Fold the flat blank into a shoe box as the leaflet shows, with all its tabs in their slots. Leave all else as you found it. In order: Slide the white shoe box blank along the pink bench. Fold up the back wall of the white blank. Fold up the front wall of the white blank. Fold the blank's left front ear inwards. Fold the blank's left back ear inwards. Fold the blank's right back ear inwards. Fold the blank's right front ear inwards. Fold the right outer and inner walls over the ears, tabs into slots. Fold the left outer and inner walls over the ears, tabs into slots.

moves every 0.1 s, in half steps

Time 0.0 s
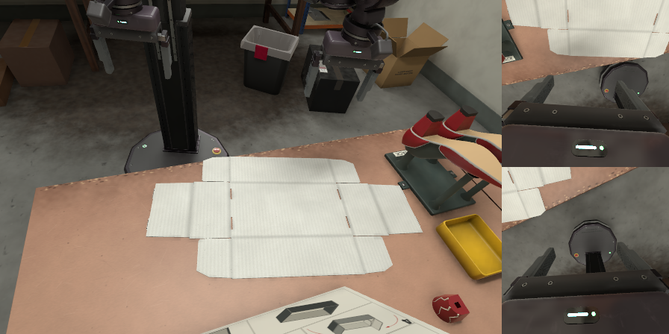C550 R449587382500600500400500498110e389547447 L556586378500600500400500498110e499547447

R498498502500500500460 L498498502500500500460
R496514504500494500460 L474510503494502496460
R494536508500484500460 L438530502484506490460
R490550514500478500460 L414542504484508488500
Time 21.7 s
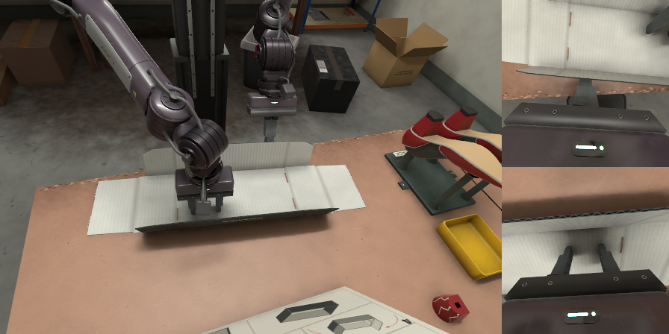C550 R489638330500600500402500481045e428547385 L526624372507592461402500482000e538532470

L555534536506500500500
L573540522506500502500
L578538508506500502500
L580536498506500500500
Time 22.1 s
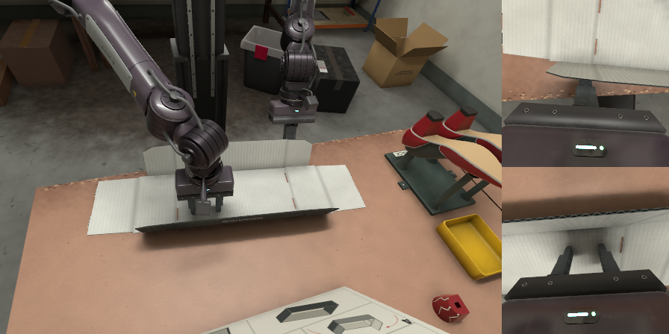C550 R489638330500600500402500481045e428547385 L542632376507593464402500482000e543531471

L574532492506500500500
L551518473
L523502455
L507494446
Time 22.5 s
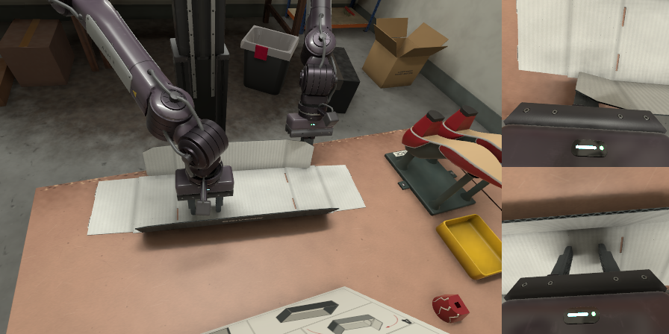C550 R489638330500600500402500481045e428547385 L551635370507594466402500482000e546535465

L497490446
L485490448
L473490449502500500500
L461492455512500502500
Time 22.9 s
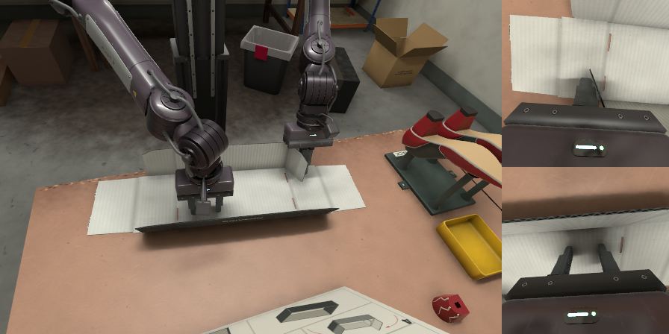C550 R489638330500600500402500481045e428547385 L547633358506595468402500482000e545539457

L451494465522500505500
L449494479526500505500
L450494491528500505500
L452496503528500505500
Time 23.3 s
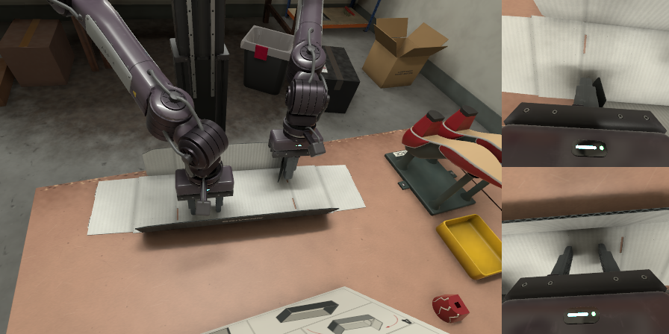C550 R489638330500600500402500481045e428547385 L536632354503599487402500482000e542544446

L452500513526500505500
L457506519
L465510521504500502500
L473512525
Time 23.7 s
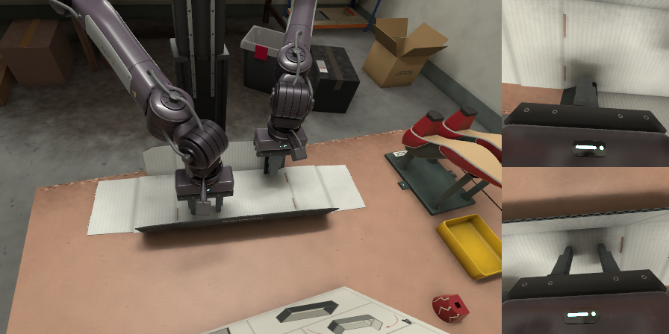C550 R489638330500600500402500481045e428547385 L528633359501600496402500482000e540545443

L479510523
L490506514
hold
L500500500
